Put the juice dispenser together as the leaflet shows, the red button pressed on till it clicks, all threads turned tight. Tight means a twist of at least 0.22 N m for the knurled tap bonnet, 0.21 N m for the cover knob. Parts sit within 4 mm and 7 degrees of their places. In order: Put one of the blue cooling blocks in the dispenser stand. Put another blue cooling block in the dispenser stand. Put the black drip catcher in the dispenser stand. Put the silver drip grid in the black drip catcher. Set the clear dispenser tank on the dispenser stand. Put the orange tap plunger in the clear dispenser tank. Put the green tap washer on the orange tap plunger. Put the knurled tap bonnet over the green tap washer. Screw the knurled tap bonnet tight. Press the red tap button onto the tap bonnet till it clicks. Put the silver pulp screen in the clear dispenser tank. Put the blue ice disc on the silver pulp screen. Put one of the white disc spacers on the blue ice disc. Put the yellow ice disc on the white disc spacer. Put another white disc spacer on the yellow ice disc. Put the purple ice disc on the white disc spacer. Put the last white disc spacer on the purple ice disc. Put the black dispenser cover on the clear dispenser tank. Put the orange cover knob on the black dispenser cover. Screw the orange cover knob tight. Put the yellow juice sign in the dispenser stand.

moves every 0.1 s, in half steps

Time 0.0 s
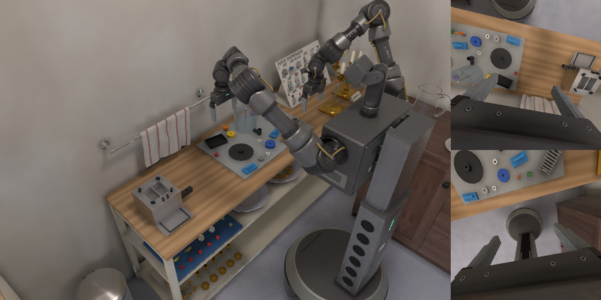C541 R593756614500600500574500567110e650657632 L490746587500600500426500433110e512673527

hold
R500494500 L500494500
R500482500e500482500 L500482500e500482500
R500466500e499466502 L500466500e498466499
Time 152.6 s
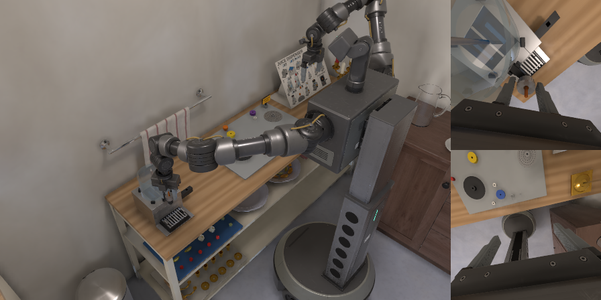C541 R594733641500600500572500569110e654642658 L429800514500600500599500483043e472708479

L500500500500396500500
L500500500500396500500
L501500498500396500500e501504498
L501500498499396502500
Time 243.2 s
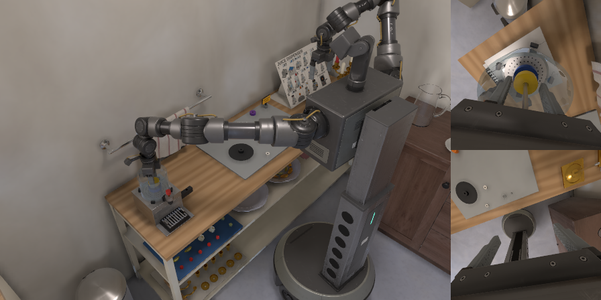C541 R606733643500600500580500560110e667642654 L410795534500600500498500600057e465708512

hold
L500496500
L500476500
L500448500
L501420498
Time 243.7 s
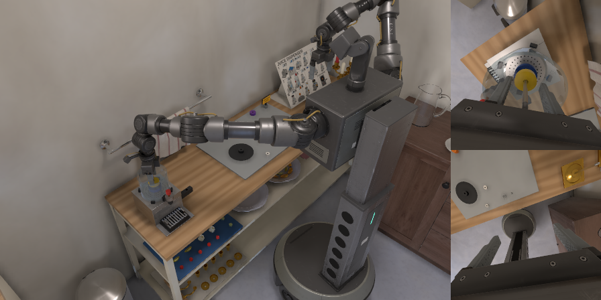C541 R606733643500600500580500560110e667642654 L410792535500600500498500600057e465705512

L503402502
L514404512500504500500
L529420525500510500495
L553470543498516499500
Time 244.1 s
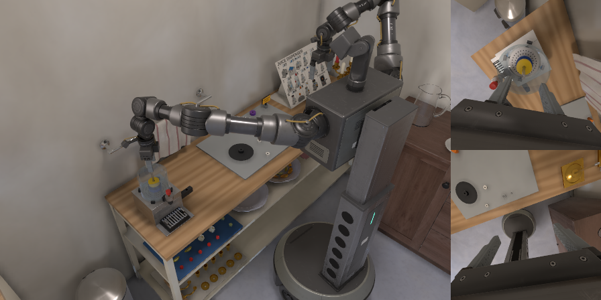C541 R606733643500600500580500560110e667642654 L413771537500600500501500600055e467695510

L571514560498522499495
L578538567501524498495
L577540569501524498495
L580540571501524498495
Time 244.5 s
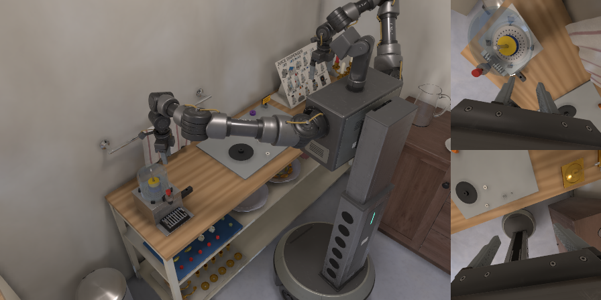C541 R606733643500600500580500560110e667642654 L428776550500600500517500598045e467696506

L581540569500524500495
L581540569501524498496e498504525
L579540570501524498500
L580540571501524498500
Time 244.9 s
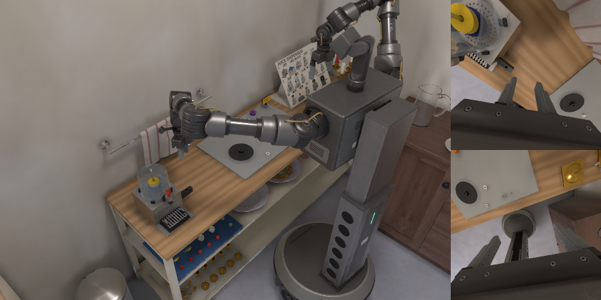C541 R606733643500600500580500560110e667642654 L445784565500600499534501594038e466697511

L581542569501524498500
L578538567501524498500
L578538567500526500500
L579538570500524500500
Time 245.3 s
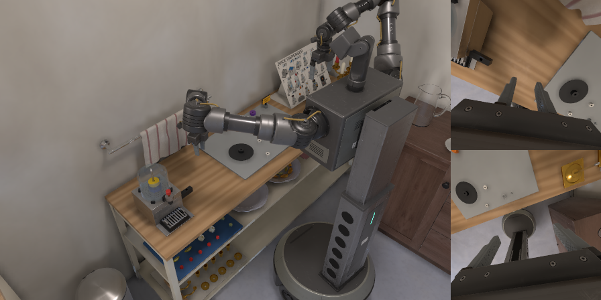C541 R606733643500600500580500560110e667642654 L462793579500600499551501586038e466701524

L580540568501524498500e509516573
L581540569501524498500e514512579
L580538568500524500500
L580538568500524500500
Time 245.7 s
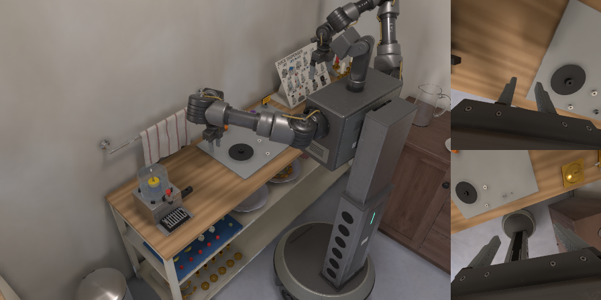C541 R606733643500600500580500560110e667642654 L479801594500600499565501576038e469704541

L578538567503524499500
L579538570503526499500
L577538569500524500500
L580540568500524500500
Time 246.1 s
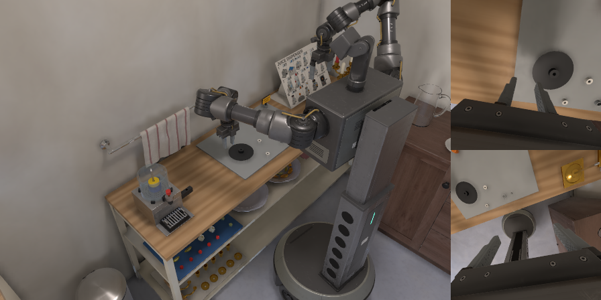C541 R606733643500600500580500560110e667642654 L495810608500600500578500563038e476710559

L580538568500524500500e551526585
L580538568501524498500e556526581
Re500498500 L578538567503524499500e561528577
L578538567502524501500
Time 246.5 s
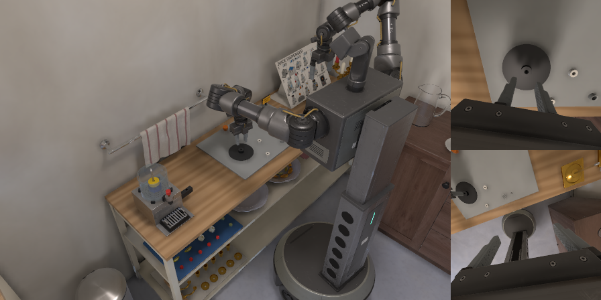C541 R606733643500600500580500560110e667642653 L512818622501600500588500548038e488716576

L578538567500524500500
L573536564500524500500
L568534560502522501500
L557528548502518501500
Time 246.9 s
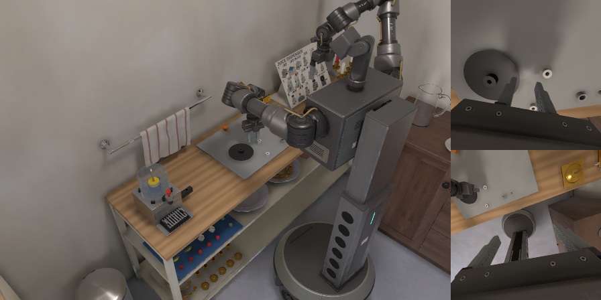C541 R606733643500600500580500560110e667642653 L528826636500600499595500532038e505723591

L543520536501514498500
L530514527501510498500
L523510520502506501500
L512506511
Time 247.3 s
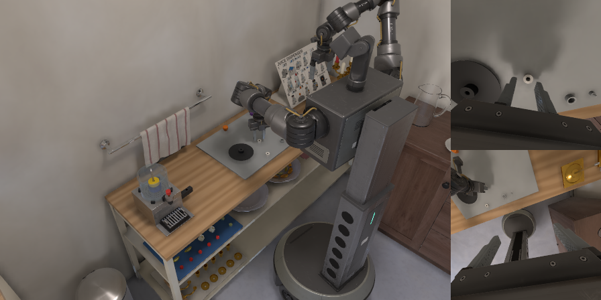C541 R606733643500600500580500560110e667642653 L535829642500600500597500524038e514726596

hold
L500500500
hold
hold
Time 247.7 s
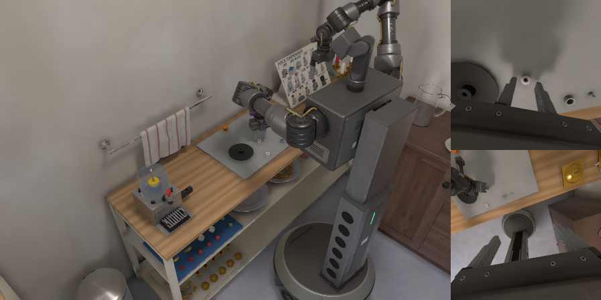C541 R606733643500600500580500560110e667642653 L536830643500600500597500524038e514727596

hold
hold
L500514500
L497526501
L499526502
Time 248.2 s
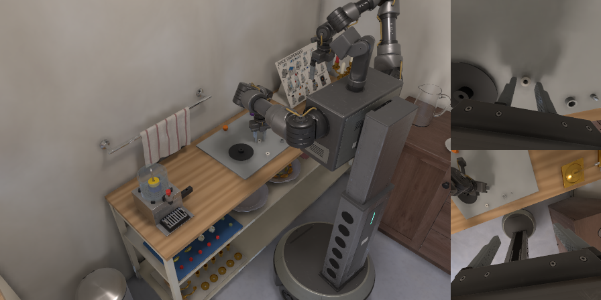C541 R606733643500600500580500560110e667642653 L536833643500600500597500524038e515729596

L499516502
L501510498
hold
hold
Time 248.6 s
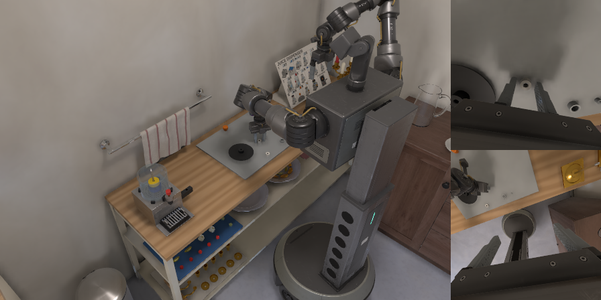C541 R606733643500600500580500560110e667642653 L536835643500600500597500524038e516731596

L499500502500500500495
L499500502
hold
L501500498500500500495
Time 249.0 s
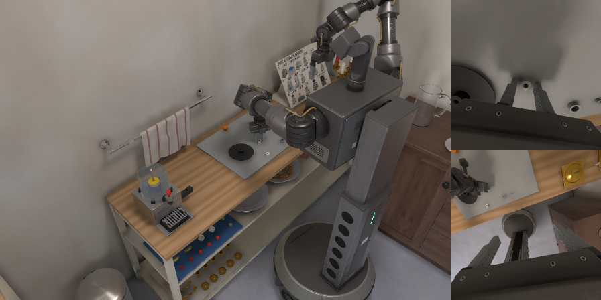C541 R606733643500600500580500560110e667642653 L536835643500600500597500524033e516731596

hold
L500498500500500500495
hold
L500500500500500500495
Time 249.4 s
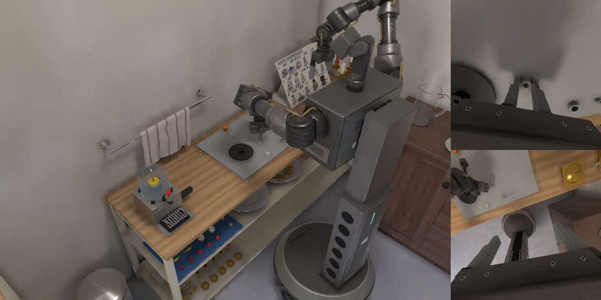C541 R606733643500600500580500560110e667642653 L536835643500600500597500524025e516731596

hold
L500500500500500500495
hold
L498500499500500500495
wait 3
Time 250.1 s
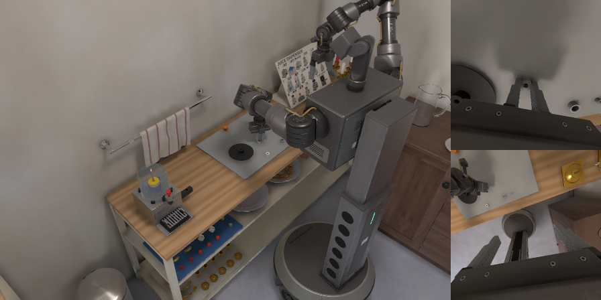C541 R606733643500600500580500560110e667642653 L536835643500600500597500524021e516731596

L498476496
L489452491500498500500
L465442469500490500500
L444446448498482499500
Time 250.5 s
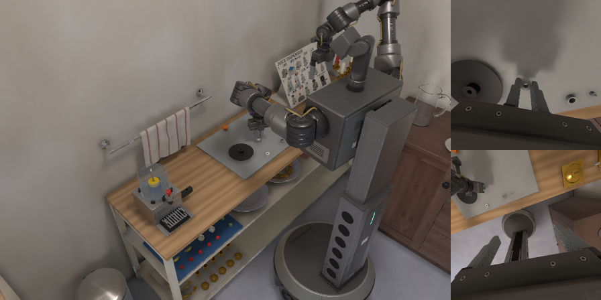C541 R607733643500600500580500560110e667642653 L534829642500600500597500525021e510725594

L426454434498476499500e417456444
L421458430498474499500
L420460429500474500500
L421462430500476500500
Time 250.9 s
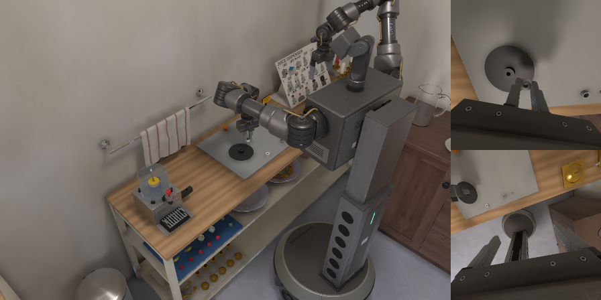C541 R606733643500600500580500560110e667642654 L516818626500600500590500544021e492716580

L421462430498476499500
L421460430498474499500
L421460428500474500500
L421462428500476500500
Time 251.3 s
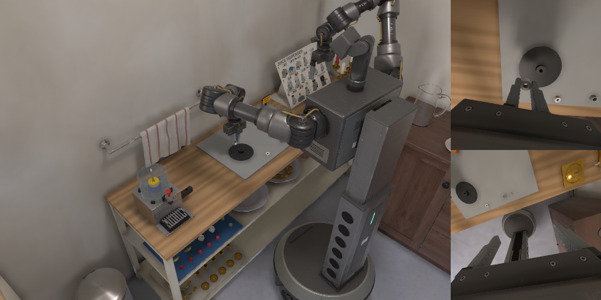C541 R606733643500600500580500560110e667642654 L500809611500600500580500560021e478710562

L421462430498476499500e461468418
L421462430497474501500
L421460430499474502500
L421460430500474500500
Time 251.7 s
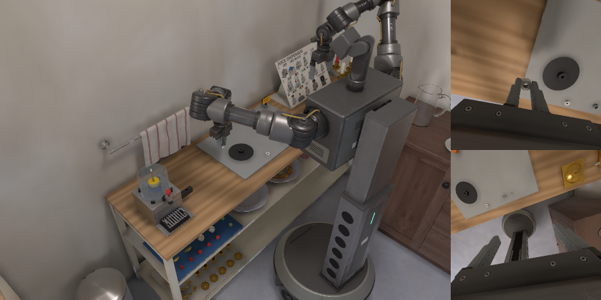C541 R606733643500600500580500560110e667642654 L483801597500600500568500574021e470704544

L421462430500476500500
L420462429499476502500
L420460429499474502500e490478421
L421460430498474499500e494478426
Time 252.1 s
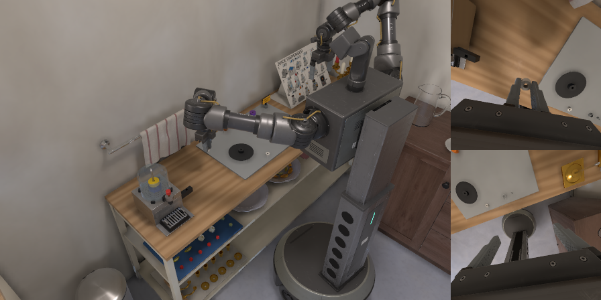C541 R606733643500600500580500560110e667642653 L468794583500600500555500583021e466700525

L423462431500476500500e497486433
L421462430499476502500e499490437
L421462430499474502500e502488443
L420460429500474500500
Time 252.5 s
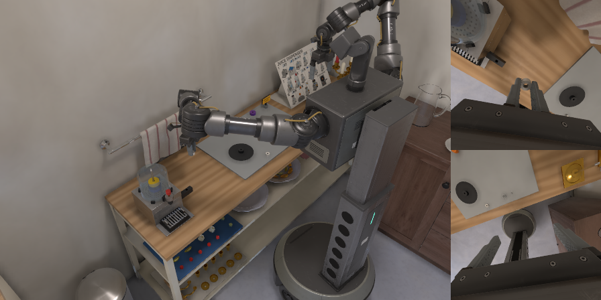C541 R606733643500600500580500560110e667642654 L449785567500600500536500593021e466698512

L421462430500476500500
L423462429497476501500
L421460430497474501500
L422462433499474502500e505484489
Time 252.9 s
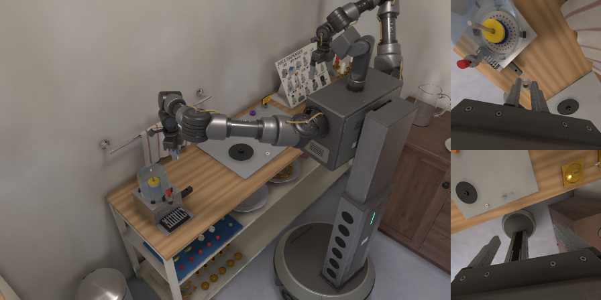C541 R606733643500600500580500560110e667642654 L433776552501600500519500598021e467696504

L425464435499476502500e506474502
L430464439499478502500e504476512
L441468451499482502500
L454476462499486502500
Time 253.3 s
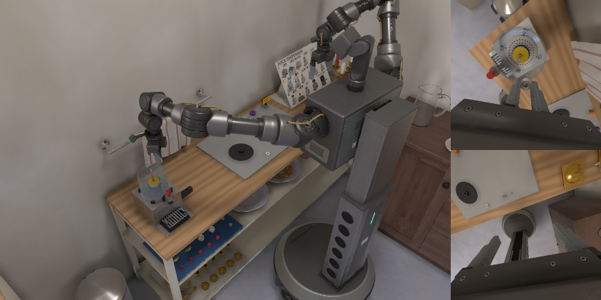C541 R606733643500600500580500560110e667642654 L418769539501600500502500600021e468692506

L466484472499490502500
L477490480499494502500
L488494489
L497498498500498500500
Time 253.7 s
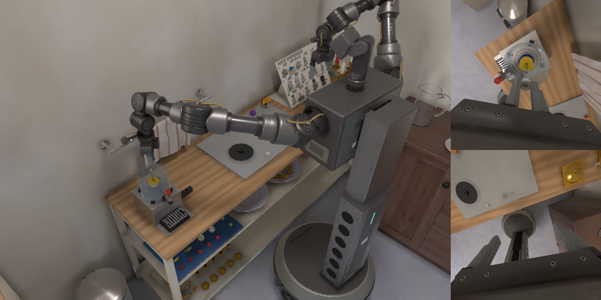C541 R606733643500600500580500560110e667642654 L413767535500600500497500600021e468692509

L500498500
hold
hold
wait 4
L491514499
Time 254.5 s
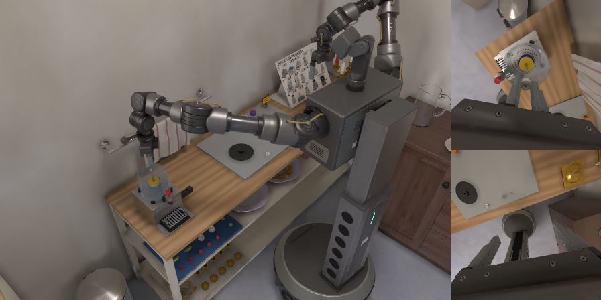C541 R606733643500600500580500560110e667642654 L413767535500600500497500600021e468692510

L485526497
L485526497
L490520501
L496516499
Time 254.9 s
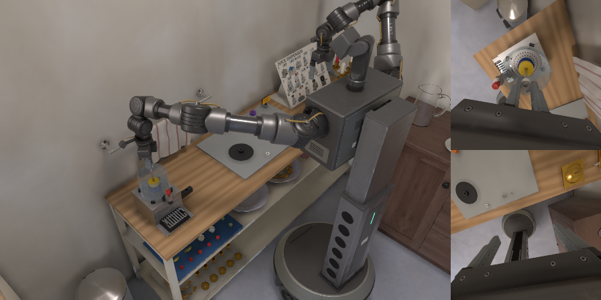C541 R606733643500600500580500560110e667642654 L410772534500600500497500600021e467695513

L500514500
L503512499
L500510500
L500506500
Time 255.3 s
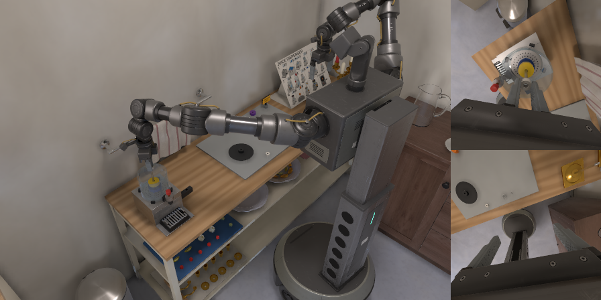C541 R606733643500600500580500560110e667642654 L410774534500600500497500600021e466696512

hold
hold
hold
hold
L500516500
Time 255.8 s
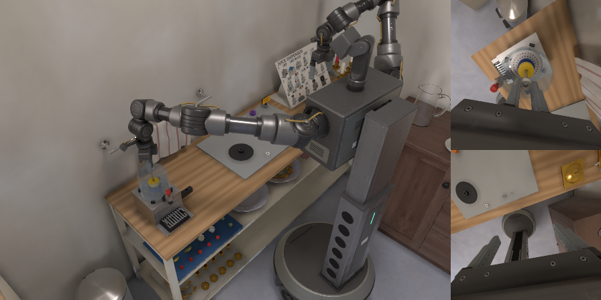C541 R606733643500600500580500560110e667642654 L410775534500600500497500600021e466697512

L500534500
L500542500
L500544500
L500542500
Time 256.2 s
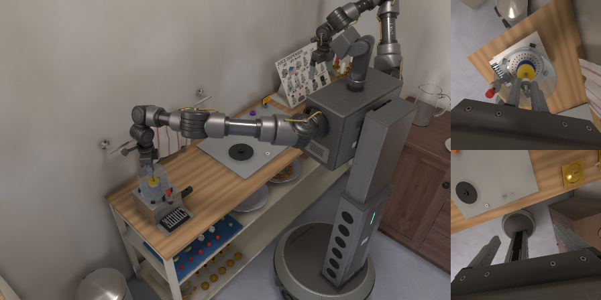C541 R606733643500600500580500560110e667642654 L410783534500600500497500600021e466701512

L501542498
L501538498
L500534500
L500524500500500500504
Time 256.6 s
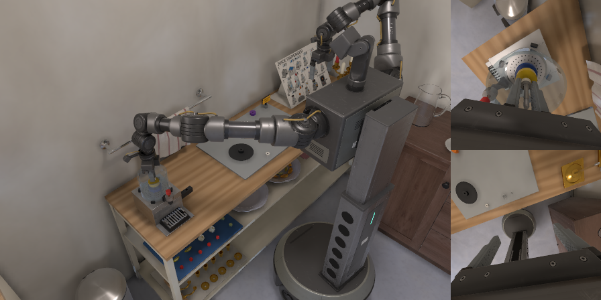C541 R606733643500600500580500560110e667642654 L410790534500600500497500600020e465705512

L500516500
hold
hold
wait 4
L500502500500500500511
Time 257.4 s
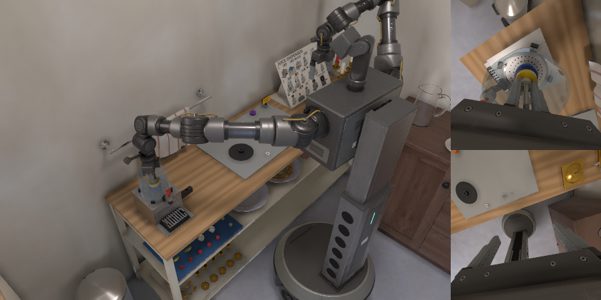C541 R606733643500600500580500560110e667642654 L410793534500600500497500600020e465707512

hold
hold
hold
L500486500
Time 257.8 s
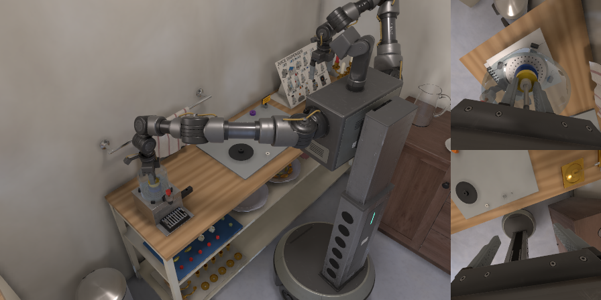C541 R606733643500600500580500560110e667642654 L410793534500600500497500600031e465707512

L500460500
L502432501
L502408501
L513404509500506500523
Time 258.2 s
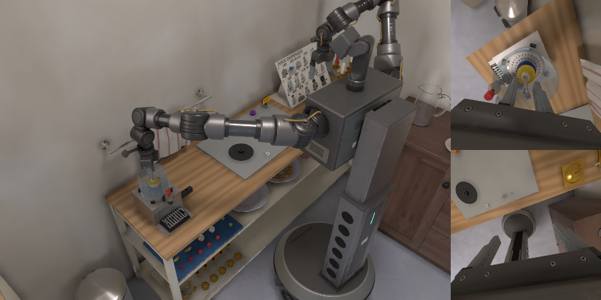C541 R606733643500600500580500560110e667642654 L410781534500600500497500600031e466700511

L535424523498514499500
L559462537498522499500e511464462
L576504549500528500500e507486454
L587530554500532500500e503504459
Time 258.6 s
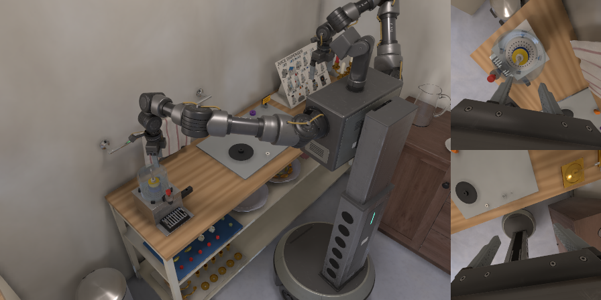C541 R607733643500600500580500560110e667642653 L421772541500600500511500599054e468693505

L591538559501534498500e500510478
L589538557501534498500
L586536555501534498500
L576532549501530498500
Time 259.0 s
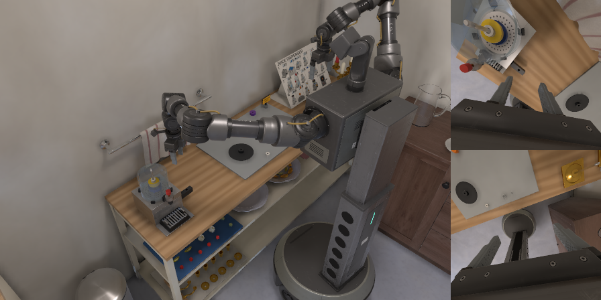C541 R606733643500600500580500560110e667642653 L439779553500600500536501593054e468695502

L563528540501524498500
L546520531501518498500
L530514520501512498500
L518508512
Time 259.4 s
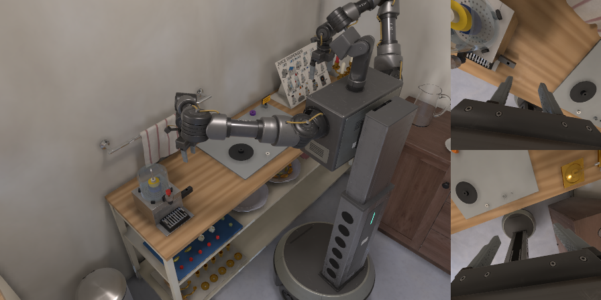C541 R606733643500600500580500560110e667642653 L449784560500600500548500587054e467696505

L509504504500502500500
hold
hold
hold
B500500497
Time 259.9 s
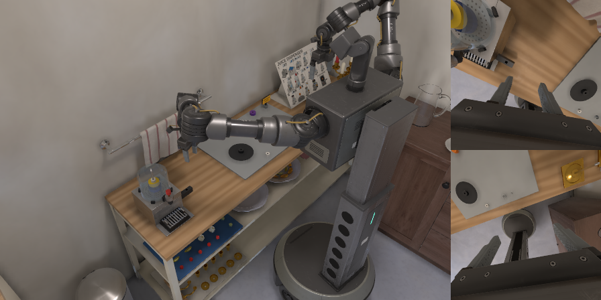C541 R606733643500600500580500560110e667642653 L451784560500600500549500587054e467696505

B500500490
L500498500 B500500478
L501498503 B500500466
R503500502 B500500454
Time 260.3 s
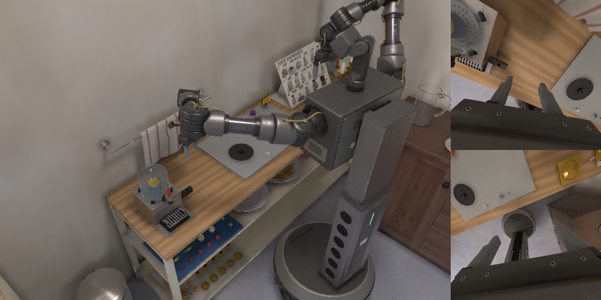C541 R612733644500600500583500555110e673642651 L452784570500600500554500584054e465696514

L504498505 B500500445
R504500501 B500500438
L502500501 B500500433
L500500500 B500500426
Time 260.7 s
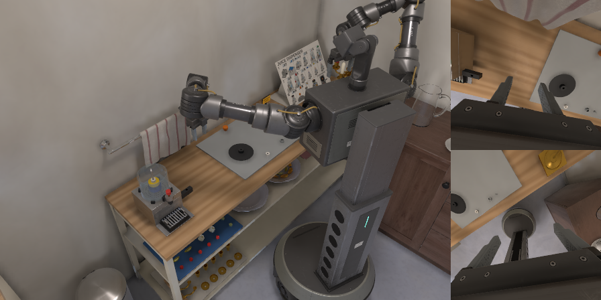C541 R632733644500600500592500539110e693642640 L461784601500600500568500573054e463696543

B500500422
R502500501 B500500420
B500500421
B500500422
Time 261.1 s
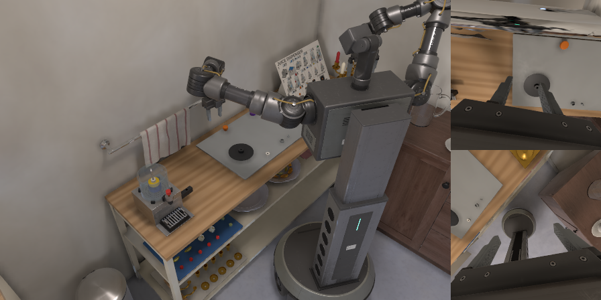C541 R653733640500600500598500520110e715642620 L477784633500600500582500558054e469696580

B500500427
B500500433
B500500440
R498500499 B500500447
